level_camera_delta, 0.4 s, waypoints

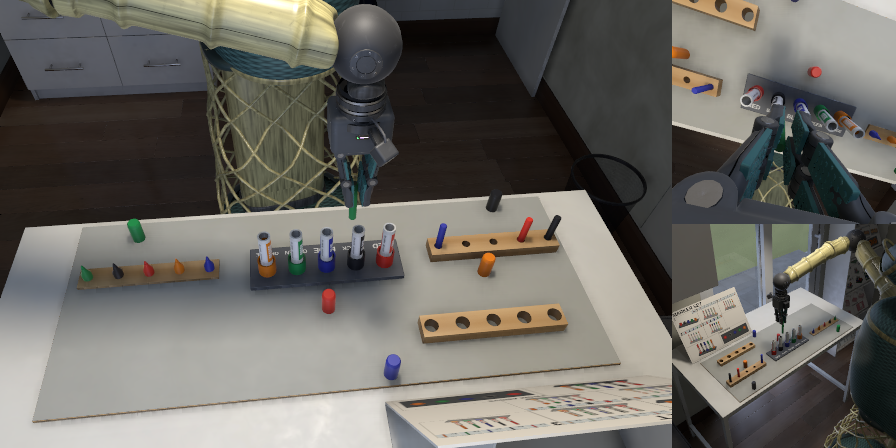R 42 557 554, 1 100 0, -99 1 -12, 11. Camera 781, 2 76 65, 100 -2 0

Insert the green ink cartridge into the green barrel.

R419499486500500501489
